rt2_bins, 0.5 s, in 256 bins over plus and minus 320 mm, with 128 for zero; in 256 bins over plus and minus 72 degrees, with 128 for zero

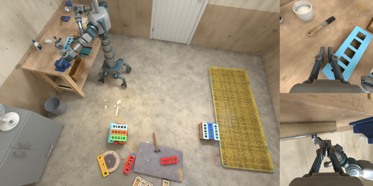R 443 171 917, 77 53 -36, -53 84 10, 2. L 569 195 914, 52 -51 -69, -70 -71 0, 10. Base. Camera -755 1325 2316, 9 -42 -90, -98 -21 0

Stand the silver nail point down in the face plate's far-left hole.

0 132 132 127 134 105 137 247 128 128 128 128 128 128 228 128 128 128
